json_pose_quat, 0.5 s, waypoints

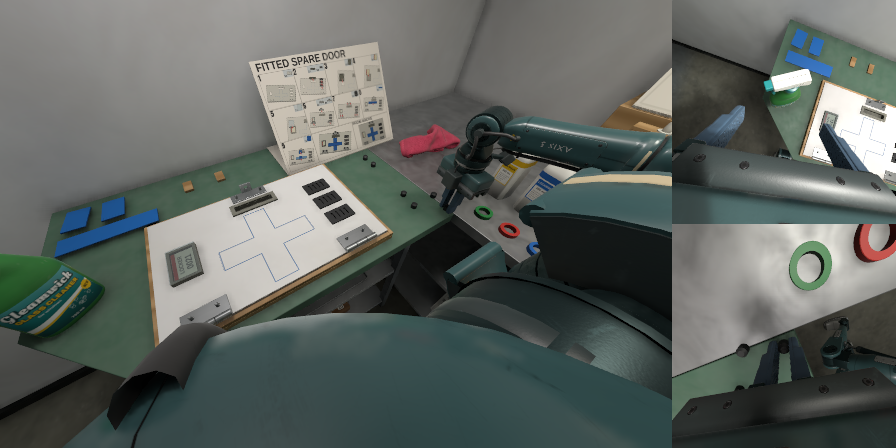R 300 -504 8, -1 0 -100, -99 15 1, 15. L 396 302 309, 46 7 -88, 14 -99 -1, 105. Base. Head -31 49. Camera 96 -40 420, 56 -34 -76, -52 -86 0
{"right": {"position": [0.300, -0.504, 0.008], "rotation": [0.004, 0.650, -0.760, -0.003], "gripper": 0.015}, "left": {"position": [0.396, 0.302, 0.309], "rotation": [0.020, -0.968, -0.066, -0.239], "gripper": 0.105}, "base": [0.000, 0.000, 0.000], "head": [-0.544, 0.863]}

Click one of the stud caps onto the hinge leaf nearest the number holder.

{"right": {"position": [0.306, -0.426, 0.056], "rotation": [0.004, 0.743, -0.669, -0.001], "gripper": 0.000}}
